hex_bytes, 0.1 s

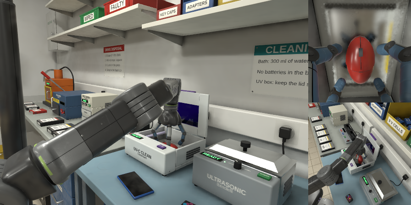R 71 321 858, -2 100 8, 100 2 -7, 86, tips 0 -51 146, 50 0 146, 1 50 146, -51 -1 146. Camera 385, 0 17 99, 100 -2 0

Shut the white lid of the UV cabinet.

7F57DE7097CF8678616AD800800800800800800800800800800800800
